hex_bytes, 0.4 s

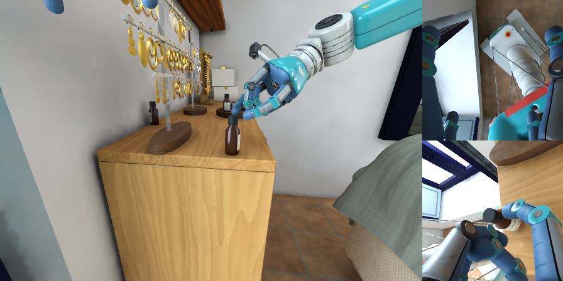R 58 52 316, -78 58 -25, 55 82 16, 0, tips 0 11 107, 23 0 123, 0 -16 79, -23 0 123. L -118 -79 158, 0 100 0, 80 0 60, 126, tips 0 73 123, 73 0 123, 0 -73 123, -73 0 123. Camera 130, 0 32 95, 100 0 0

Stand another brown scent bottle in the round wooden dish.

7EE8088BF800800800FFF800800800800800800800800800800800800800800800800800800000800800800800800800800800800800800800
